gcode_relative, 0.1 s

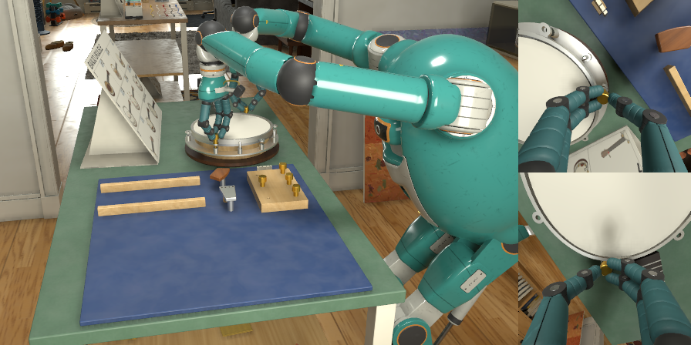R 479 -255 87, -1 0 -100, 97 -24 -1, 6, tips 0 -13 144, 12 11 145, -12 8 145. L 574 -40 86, 0 0 -100, 60 80 0, 6, tips 0 13 144, 12 -10 145, -12 -11 145. Base. Camera 601 1279 568, -9 -91 -41, -99 10 0

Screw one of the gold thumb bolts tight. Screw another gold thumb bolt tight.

T1 G91 G1 X0.1 Y0.5 Z-0.1 A-0.3 B-0.2 C-11.4 S0.0
T2 G91 G1 X0.0 Y0.0 Z0.0 A0.1 B0.0 C-11.6 S0.0
